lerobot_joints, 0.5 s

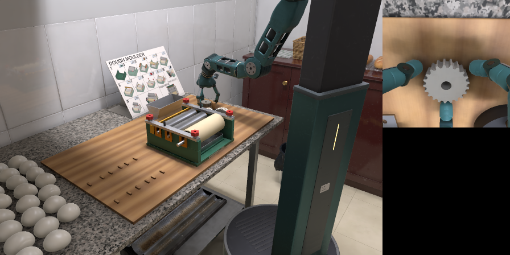R joints -14 19 72 -16 -54 -155, 547 91 28, 1 0 -100, -99 10 -1, 66, tips 0 -42 152, 36 21 152, -36 21 152. Torso joints 715. Base. Camera -788 871 644, 80 -41 -44, -47 -89 -1
{"j1.pos": -14.0, "j2.pos": 19.2, "j3.pos": 71.8, "j4.pos": -15.9, "j5.pos": -53.6, "j6.pos": -154.9, "grip.pos": 45, "thumb_x.pos": 0.0, "thumb_y.pos": -41.9, "thumb_z.pos": 152.2, "index_x.pos": 35.6, "index_y.pos": 20.6, "index_z.pos": 152.2, "middle_x.pos": -35.9, "middle_y.pos": 20.7, "middle_z.pos": 152.3, "t1.pos": 715.2, "forward.pos": 0.0, "left.pos": 0.0, "turn_left.pos": 0.0}

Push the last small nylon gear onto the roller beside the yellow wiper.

{"j1.pos": -14.0, "j2.pos": 19.2, "j3.pos": 71.9, "j4.pos": -15.9, "j5.pos": -53.6, "j6.pos": -154.9, "grip.pos": 34, "thumb_x.pos": 0.0, "thumb_y.pos": -33.4, "thumb_z.pos": 152.2, "index_x.pos": 28.3, "index_y.pos": 16.7, "index_z.pos": 152.2, "middle_x.pos": -28.6, "middle_y.pos": 16.8, "middle_z.pos": 152.3, "t1.pos": 715.3, "forward.pos": 0.0, "left.pos": 0.0, "turn_left.pos": 0.0}
